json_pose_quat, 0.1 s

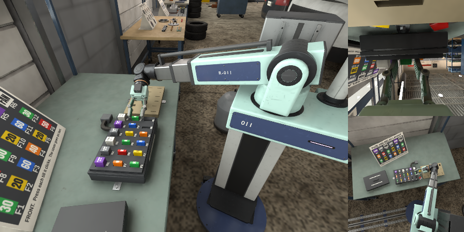R 182 -496 77, 84 35 -42, -38 92 0, 40. Base. Camera 646 -88 537, -71 -35 -62, -44 90 0
{"arm": {"position": [0.182, -0.496, 0.077], "rotation": [0.528, -0.163, 0.827, 0.106], "gripper": 0.040}, "base": [0.000, 0.000, 0.000]}

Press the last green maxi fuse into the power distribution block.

{"arm": {"position": [0.182, -0.496, 0.079], "rotation": [0.526, -0.164, 0.828, 0.106]}}
